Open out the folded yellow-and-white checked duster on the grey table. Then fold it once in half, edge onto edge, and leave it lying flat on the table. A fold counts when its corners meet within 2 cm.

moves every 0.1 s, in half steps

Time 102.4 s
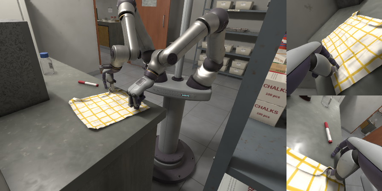C530 R455604453500600500446500584022t516520637i525581638m506537598r489531588 L495606404500600500580500560000t514455636i522450636m506464592r489472571

R483500530502506501500
R484500528501506498500t500501500
R483502530501508498500
R481500529500508500500
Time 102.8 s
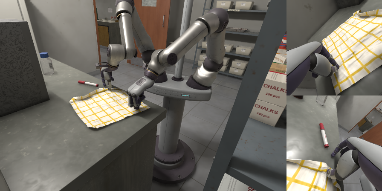C530 R451605460500600501451500587022t516520637i525581638m505537598r489531588 L495606404500600500580500560000t514455636i522450636m505464592r489472571

R481500529502506501500
R484498528502506501500
R488482521
R492466509500502500500t501502500
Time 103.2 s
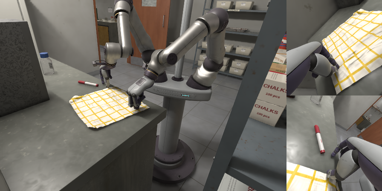C530 R448603465500600501454499589024t516518637i525581638m505537598r489531588 L495606404500600500580500560000t514455636i522450636m506464592r489472571

R503456497t501504500
R513454482500498500500t500501500
R521460466500496500500 Lm500502495
R530468455500494500500
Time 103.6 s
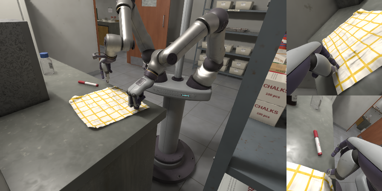C530 R450593462500600500453500588021t517521637i525581638m505537598r489531588 L495606404500600500580500560000t514455636i522450636m506464592r489472571

R529478456500494500500
R525482464498496499500
R514490480
R505496494500498500500
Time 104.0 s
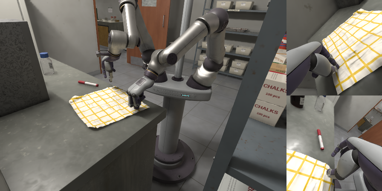C530 R455589454500600500451500587021t516521637i525581638m506537598r489531588 L495606404500600500580500560000t514455636i522450636m506463591r489472571

hold
hold
hold
hold
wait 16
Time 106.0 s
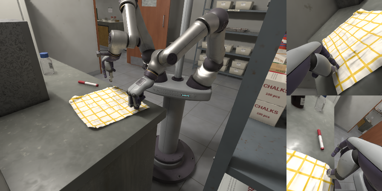C530 R455589454500600500450500587021t516521637i525581638m506537598r489531588 L495606404500600500580500560000t513455636i522451636m505463591r489472571

R506502508500496500500t500502500i500499500
R512504520498488499500t501505500i500497500m500500499r500500499
R521506534498480499500t501516497i499485497m500498496r500499496
R526508543498476499500t500502500i500499500m500499500r500500501
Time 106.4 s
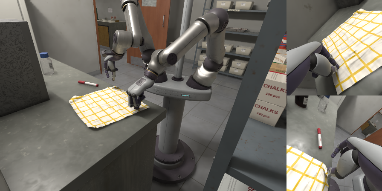C530 R459590460501600500441501581007t517530636i524572637m505536596r489530586 L495606404500600500580500560000t513454636i522451636m506463591r489472571

R523508538498478499500t499497500i500503501m500500501r500500501
R515504526498484499500t499492501
R507502514m500501501
hold
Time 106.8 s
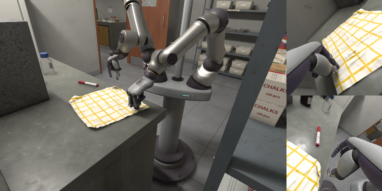C530 R461591464501600498433502575018t516523637i525579638m506536598r489530588 L495606404500600500580500560000t513454636i522451636m506463591r489472571

Lm500502495
hold
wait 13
R494512479503496503500
R488526461505494504500
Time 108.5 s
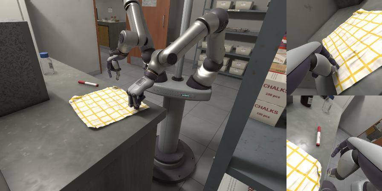C530 R461592463501600499433501574018t516523637i525579638m506536598r489530588 L495606404500600500580500560000t513454636i522451636m506463591r489472571

R485536456505492504500
R484540460505494504500
R492540475503496503500
R498536493
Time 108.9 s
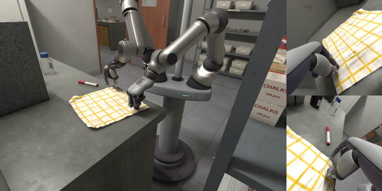C530 R458601455498600503430497571018t516523637i525579638m505536598r489530588 L495606404500600500580500560000t513454636i522451636m506463591r489472571

R499526510
R499516517
R499506523
R500502528 Lm500502495
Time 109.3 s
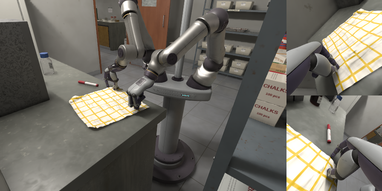C530 R458604458498600503429497571018t516523637i525579638m505536598r489530588 L495606404500600500580500560000t513454636i522451636m505463591r489472571

R500502531
R500502531t500502500
R498502530
R497502531t499504500
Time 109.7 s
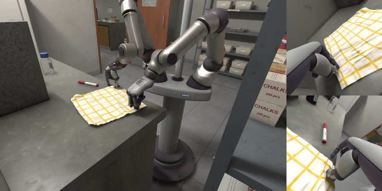C530 R458604464498600502429497571021t518519637i525579638m506536598r489530588 L495606404500600500580500560000t513454636i522451636m505463591r489472571

R497502531
R499502533t498508500
R498500530502500501500t498507499
R498494530t498508499
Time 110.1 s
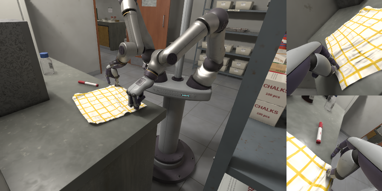C530 R457604471498600502429497571018t516522637i525579638m505536598r489530588 L495606404500600500580500560000t513454636i522451636m505463591r489472571

R499474517t499506499
R502456504t501500500 Lm500501495
R507454485498500499500t501497500
R513460472
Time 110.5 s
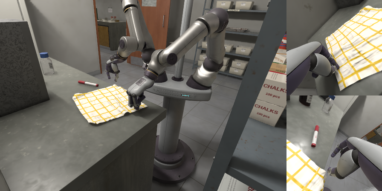C530 R458597472498600501429498571015t516526637i525579638m505536598r489530588 L495606404500600500580500560000t512453635i522451636m505462590r489472571

R517468464498500496500
R518476466
R511488481498500499500 Lt510464480
hold
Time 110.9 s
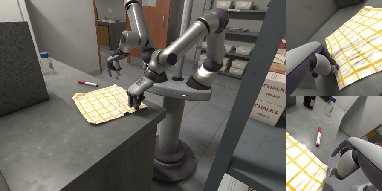C530 R461591465500600500429500571017t516524637i525579638m505536598r489530588 L495606404500600500580500560000t512451635i522453635m505462590r489472571

Lm500502495
R498500499
Li498534475
R500500500 Lm500502496
hold
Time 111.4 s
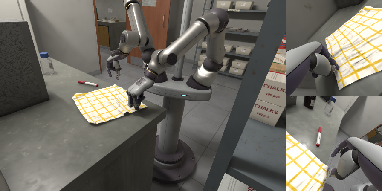C530 R461591465500600500429500571017t516524637i525579638m506536598r489530588 L495606404500600500580500560000t512451635i522454635m505462590r489472571

hold
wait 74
L509500505
L517500511
L519500511
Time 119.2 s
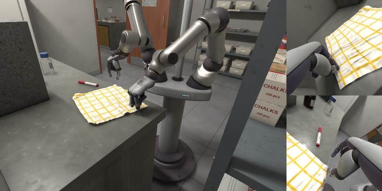C530 R461591465500600500429500571017t516524637i525579638m506536598r489530588 L497606405500600500580500560000t512451634i522455634m506462590r489472571

L517500511
L510500506
hold
hold
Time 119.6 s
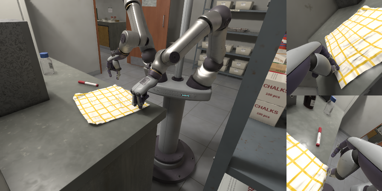C530 R461591465500600500429500571017t516524637i525579638m506536598r489530588 L499606407500600500580500560000t512451634i522455634m505462590r489472571

hold
hold
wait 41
L500490500
L502476501
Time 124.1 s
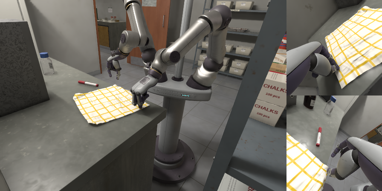C530 R461591465500600500429500571017t516524637i525579638m505536598r489530588 L499604407500600500580500560000t512450634i522455634m505462590r489472571

L509458502
L520448507500498500500
L545444512500496500500
L570444520501494498500t504500501i500495502m500502497r500500501
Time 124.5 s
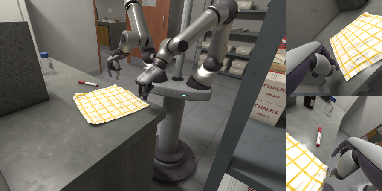C530 R461591465500600500429500571017t516524637i525579638m505536598r489530588 L507593409500600500579500561000t512451634i522454634m505462590r489472571

L583446523501494498500t504501501i501494503m500502499r500500503
L586446525500494500500t505485494i499511494m500502500r500499505
L586448525500494500500t503490495i499507496m500501495r500500498
L583450526501494498500t502496498i500501499r500501496
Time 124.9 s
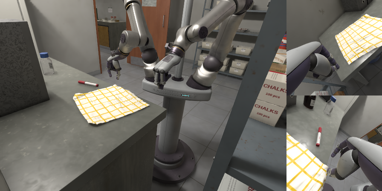C530 R461591465500600500429500571017t516524637i525579638m506536598r489530588 L525581414500600499576501565000t512452635i522450636m506462589r489472572

L567462520501496498500t502502500i501496502r500501496
L547474513501496498500t502502500m500502499r500499501
L522488505t501501500i500497502m500502500r500499505
Lm500502501r500499506
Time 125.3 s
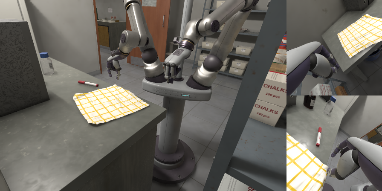C530 R461591465500600500429500571017t516524637i525579638m506536598r489530588 L534576416500600500574500567000t512454635i522448637m505462589r489472573

L500500500t501500500m500502501r500500505
Lt500500499i500497501r500500503
R498500496t500502500i500497500 Lt499500499m500502500r500500502
R488500477t501508499i500491498m500499499r500500499 Li500499500
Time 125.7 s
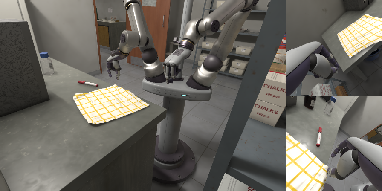C530 R461591464500600500429500571016t516525637i525577638m506536598r489530588 L534576417500600500574500567000t514456635i523445638m506464590r489472577

R476498454t500502500i500498500m500500501r500500501 Lm500502499r500500501
R464496431500498500500t500509499i499491498m500499499r500500499
R456496413t499498501i500503501m500500501r500500501
R454502406500496500500 Li500501500
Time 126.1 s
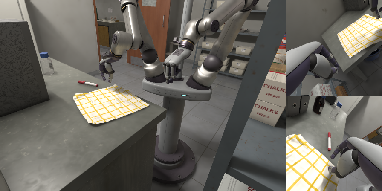C530 R453590448500600500429500570008t516530636i524572637m505536598r489530588 L534576417500600500574500567000t515456635i523444638m505465590r489472578

R452508405
R452514408497494500500t500498500
R451520406497492500500
R452522405497494500500 Li500501499
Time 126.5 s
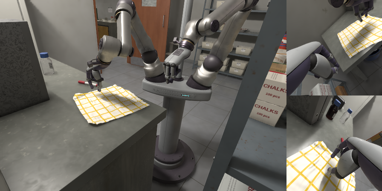C530 R442594428501600500426501567013t516527637i525576638m506536599r489530589 L534576416500600500574500567000t515456635i523445638m505465590r489472578

R455524410497494500500
R462526421497494500500 Li500501499
R469530437 Li500502500
R481534458499498502500
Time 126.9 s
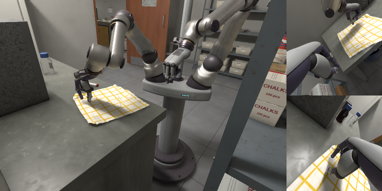C530 R434600412502600500424502565013t516526637i525576638m505536599r489530589 L534576417500600500574500567000t515456635i523445638m505465590r489472578

R491534477 Lt497505501i500498501m500498509r500498510
R498524490
R500516497
R500508494498498499500 Lr500499503
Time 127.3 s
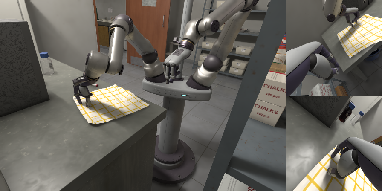C530 R433604410501600499424501565013t516526637i525576638m505536599r489530589 L534576417500600500574500567000t516460636i523443639m506465594r489470587

R497504485498494499500 Li500501500
R493504474500490500500
R493504465500488500500 Lt497503499i500505499m500499502r500500499
R493504462498486499500 Lt497502498i500505498m500501498r500501496
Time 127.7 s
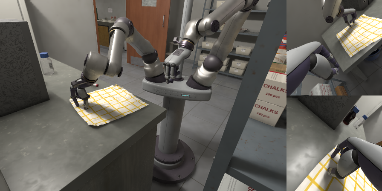C530 R432604404501600499419501559013t516526637i525575638m505536599r489530589 L534576417500600500574500567000t516461635i523446638m506464596r489469588

R491502461498486499500i500501500 Lm500501496r500502495
R489502460500486500500 Lt497500499m500502495r500501495
R490502463500488500500 Lm500502496r500501495
R493502471498490499500 Lt498499500m500502496
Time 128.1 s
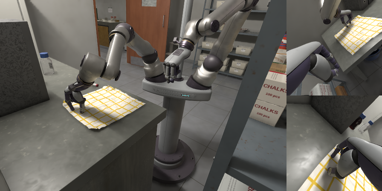C530 R430604396501600500414501551013t516527637i525576638m506536599r489530589 L534576417500600500574500567000t514462634i522449637m506466592r489471581

R495502481498492499500 Lr500500497
R498502490 Lm500501497r500500498
Lt498498500
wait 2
R501502498500500500500
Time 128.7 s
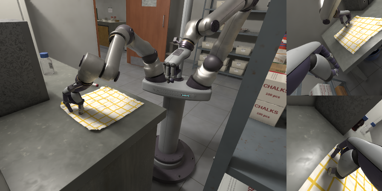C530 R429604395502600499413502549013t516527637i525576638m505536599r489530589 L534576417500600500574500567000t514462635i522449637m505466590r489471579

Ri500501501
hold
hold
hold
Ri500501500
hold
hold
hold
hold
hold
Ri500501500
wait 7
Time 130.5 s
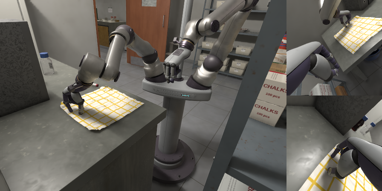C530 R429604394501600499413502549013t516527637i525576638m505536599r489530589 L534576417500600500574500567000t514462635i522449637m506466590r489471579

R502492501
R502480504
R506462518500502500500i500499500
R512452536500504500500i500499500
